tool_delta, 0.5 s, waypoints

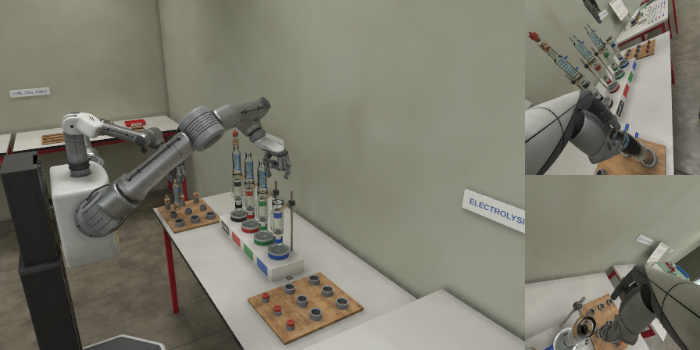R 44 520 1405, 4 100 -2, 89 -5 -45, 32, tips 13 17 134, 17 84 136, 7 47 80, -11 43 71. L -425 677 1772, 0 100 0, -95 0 32, 16, tips 16 -32 134, 26 -64 135, 7 -64 135, -12 -47 60. Base. Camera 924, -1 35 94, 100 2 0

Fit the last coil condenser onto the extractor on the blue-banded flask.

R426494500503501453501t500500500i500500500m500500500r500500500 L569330422500500500485t500474491i498512495m499513494r500501500 B500500500
